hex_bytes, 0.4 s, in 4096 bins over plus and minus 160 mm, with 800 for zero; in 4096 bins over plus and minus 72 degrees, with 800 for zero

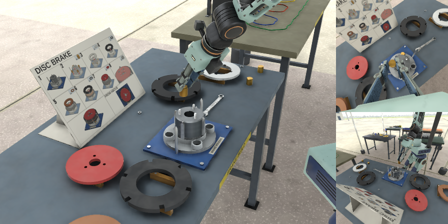R 38 517 975, -36 82 45, 79 1 61, 24. Base. Camera 758, -1 53 84, 100 3 0

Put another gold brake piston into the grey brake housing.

3EE84697179E7FA890E44800800800
